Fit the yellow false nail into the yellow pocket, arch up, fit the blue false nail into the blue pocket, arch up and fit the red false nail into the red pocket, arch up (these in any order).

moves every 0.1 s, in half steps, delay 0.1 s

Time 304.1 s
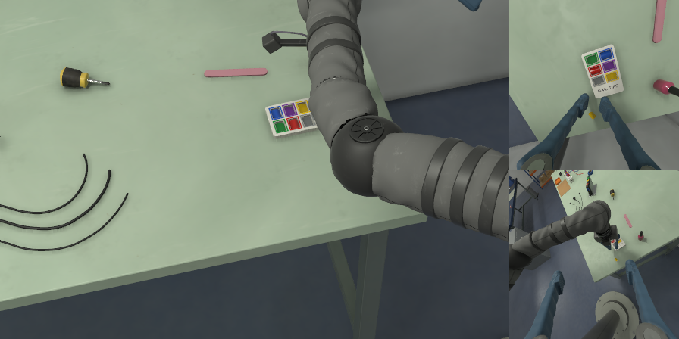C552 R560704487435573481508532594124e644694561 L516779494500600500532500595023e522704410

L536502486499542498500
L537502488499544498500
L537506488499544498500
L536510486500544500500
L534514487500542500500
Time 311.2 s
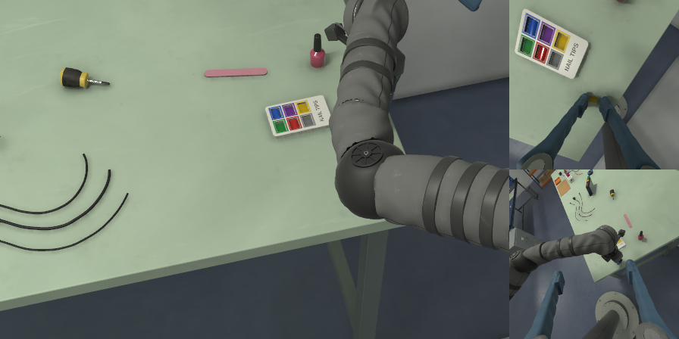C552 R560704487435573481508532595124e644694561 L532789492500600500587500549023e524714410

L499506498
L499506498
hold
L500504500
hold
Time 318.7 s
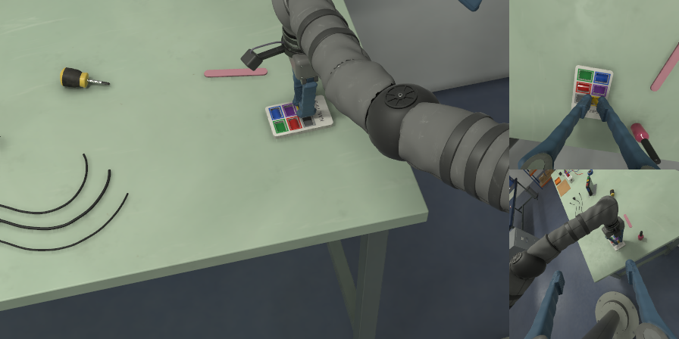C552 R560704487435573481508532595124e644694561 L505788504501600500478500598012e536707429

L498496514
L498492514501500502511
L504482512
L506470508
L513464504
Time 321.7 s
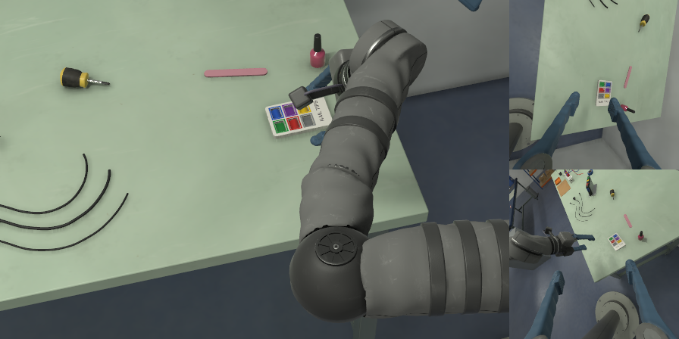C552 R560704487435573481508532594124e644694561 L508752469466587537486456589060e509690364

hold
hold
hold
hold
hold
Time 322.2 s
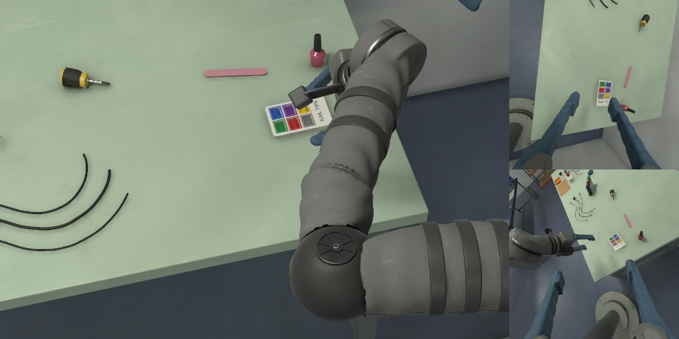C552 R560704487435573481508532595124e644694561 L508752469466587537486456589060e509690364

done
